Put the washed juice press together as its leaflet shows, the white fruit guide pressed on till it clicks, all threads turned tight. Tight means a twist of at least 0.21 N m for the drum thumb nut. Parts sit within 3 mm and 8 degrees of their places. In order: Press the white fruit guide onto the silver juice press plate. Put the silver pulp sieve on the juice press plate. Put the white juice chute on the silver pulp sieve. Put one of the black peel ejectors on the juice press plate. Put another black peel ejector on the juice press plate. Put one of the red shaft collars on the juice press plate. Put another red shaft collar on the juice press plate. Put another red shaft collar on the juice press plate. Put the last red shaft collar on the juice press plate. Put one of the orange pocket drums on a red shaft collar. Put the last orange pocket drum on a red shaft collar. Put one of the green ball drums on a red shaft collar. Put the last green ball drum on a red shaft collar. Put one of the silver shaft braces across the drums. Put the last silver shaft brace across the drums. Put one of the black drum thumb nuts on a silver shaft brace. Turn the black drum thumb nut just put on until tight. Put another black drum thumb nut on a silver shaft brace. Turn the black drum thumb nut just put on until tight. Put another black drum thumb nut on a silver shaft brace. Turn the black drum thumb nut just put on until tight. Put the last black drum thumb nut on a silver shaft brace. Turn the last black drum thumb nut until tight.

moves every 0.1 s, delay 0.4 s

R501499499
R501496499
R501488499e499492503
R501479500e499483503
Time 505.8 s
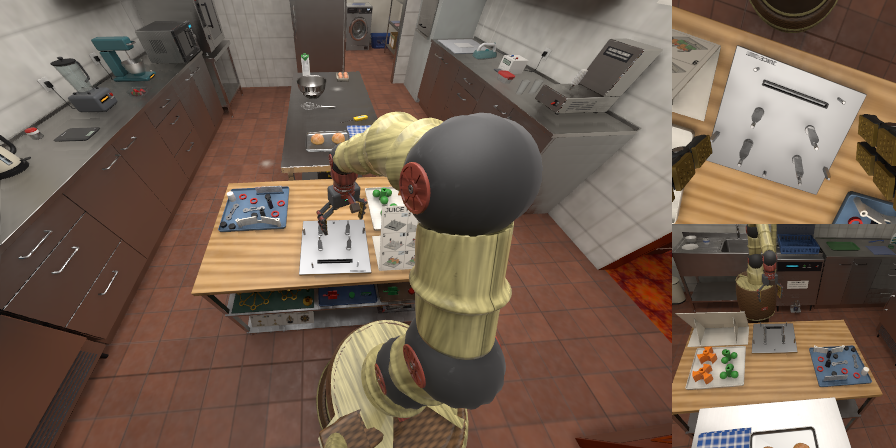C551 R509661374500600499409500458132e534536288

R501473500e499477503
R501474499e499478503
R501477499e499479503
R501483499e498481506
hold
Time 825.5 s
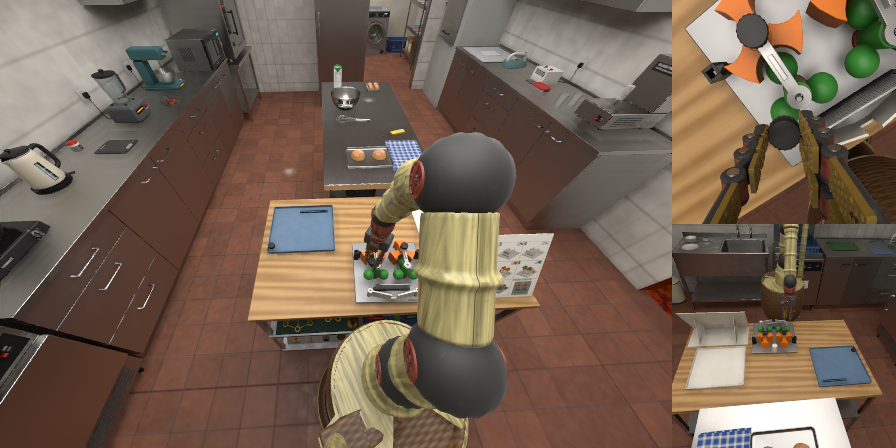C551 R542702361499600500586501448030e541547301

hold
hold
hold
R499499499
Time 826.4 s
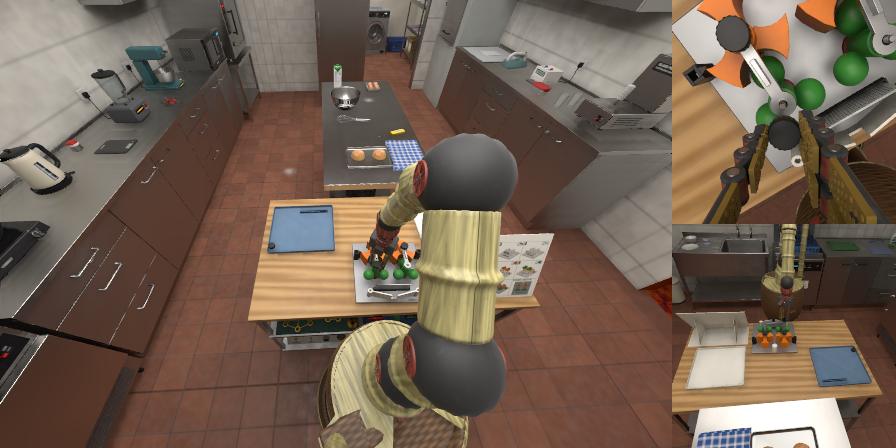C551 R545705360500600500587500451030e543548302

R506503508
R507505510
R506505510
R504505505
R501504502
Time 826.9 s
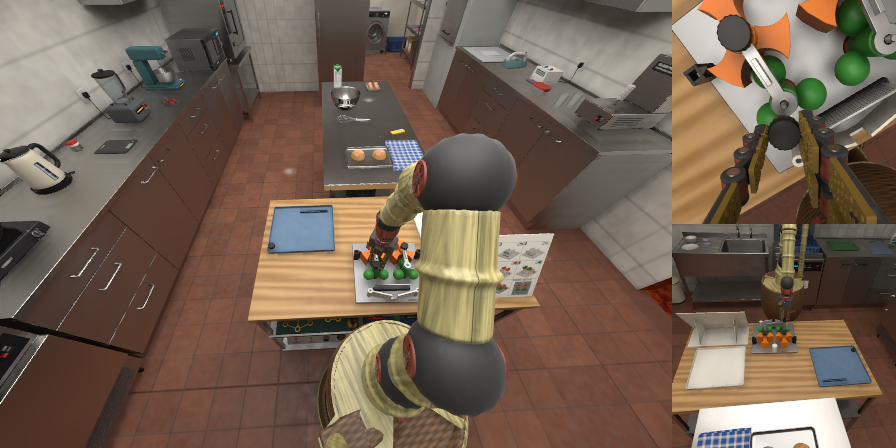C551 R545705360500600500587500451030e543548302

R500504499
R499504498
R500503499
hold
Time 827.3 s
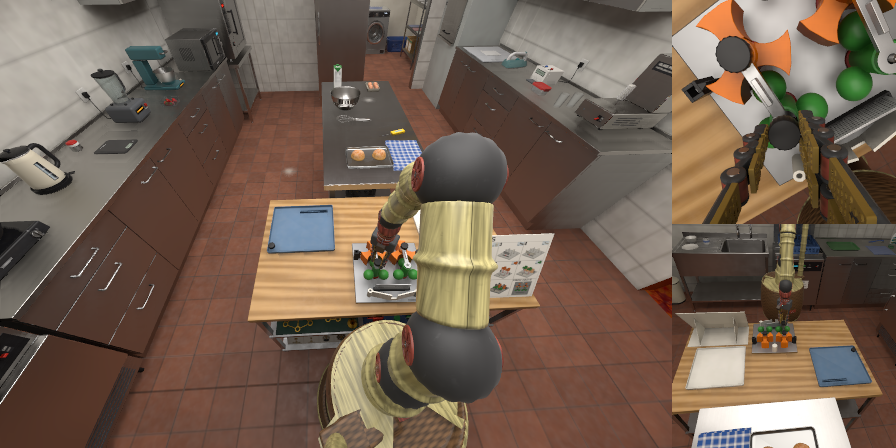C551 R547708364500600499587500451030e544551307

hold
R500500499500507500500
R500500499500517500500
R500500499500533500500
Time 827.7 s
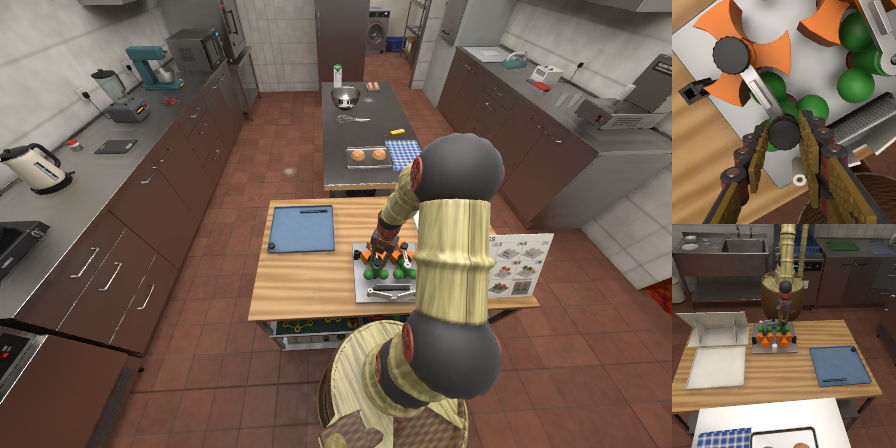C551 R547709364500600500587500451030e544551308

R500500499500547500500
R500500499500555500500
R500500499500557500500
R500500499500557500500
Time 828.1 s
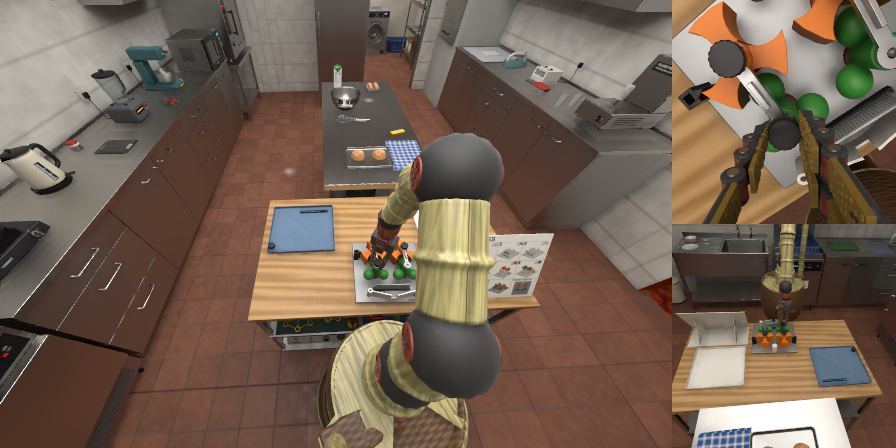C551 R547709364500600500582500442030e544551309

R500500499500557501500
R500500499500557501500
R500500499500557500500
R500500499500557500500
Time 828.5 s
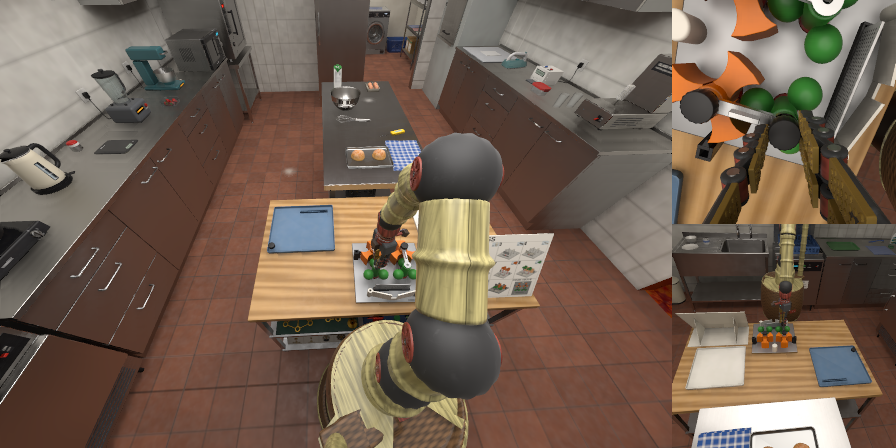C551 R547709364500600499526499403030e544551309

R500500499500557500500
R500500499500557501500
R500500499500557500500
R500500499500557500500
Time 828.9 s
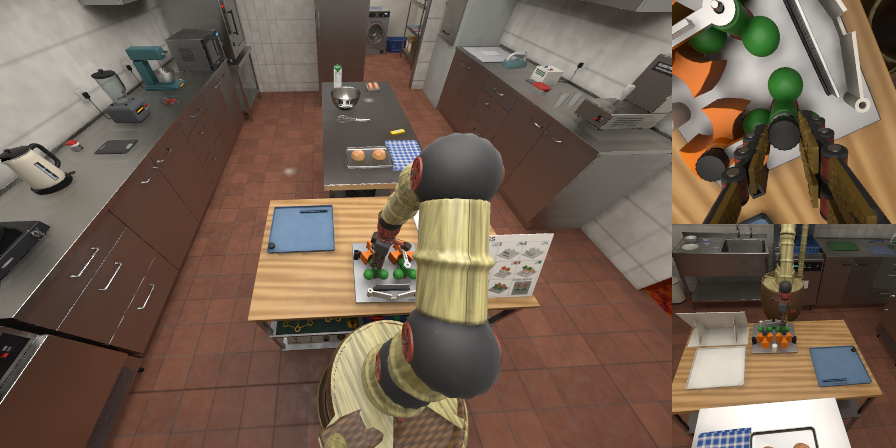C551 R547709364500600499450500413030e544552309

R500500499500557500500
R500500499501557500500
R500500499501557500500
R500500499501557500500
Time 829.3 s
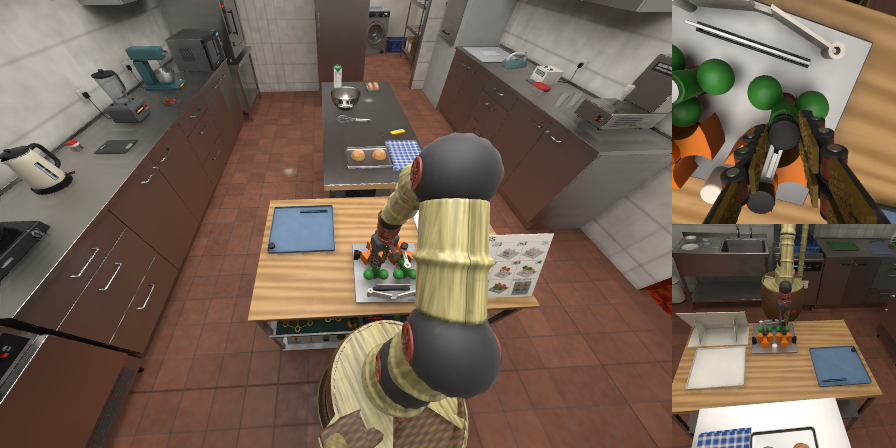C551 R547709364500600499404500474030e544552309

R500500499500557501500
R500500499500557501500
R500500499501557500500
R500500499501557500500
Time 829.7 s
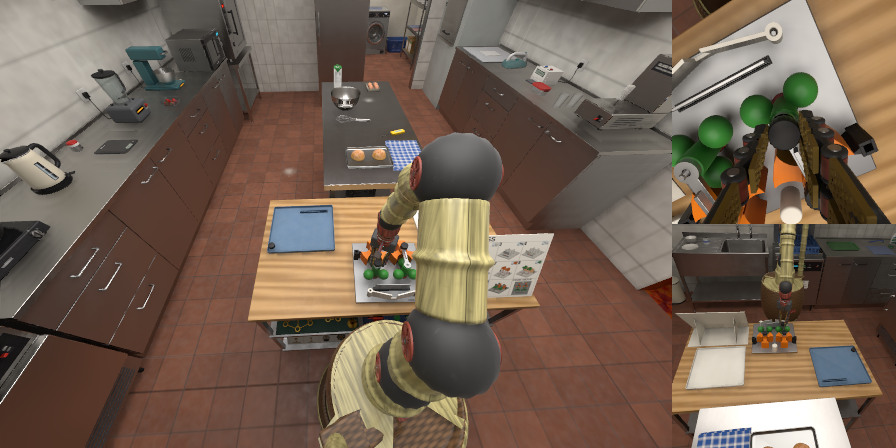C551 R547710364500600499413501549030e544551309

R500500499500557500500
R500500499500557500500
R500500499500557500500
R500500499501557500500
